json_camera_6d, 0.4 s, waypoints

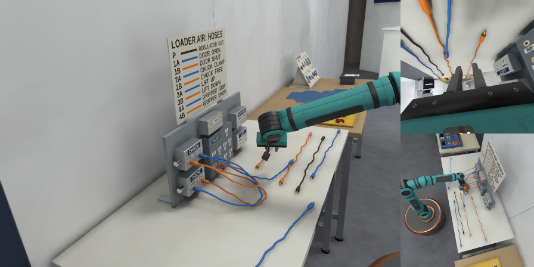R 293 61 1262, 21 40 89, -97 -2 24, 24. Camera 650, -8 -93 -36
{"arm": {"position": [0.293, 0.061, 1.262], "rotation": [-0.107, 0.918, -0.381, -0.971, -0.015, 0.237], "gripper": 0.024}}

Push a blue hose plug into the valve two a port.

{"arm": {"position": [0.338, 0.064, 1.293], "rotation": [-0.244, 0.911, -0.331, -0.901, -0.087, 0.425], "gripper": 0.024}}
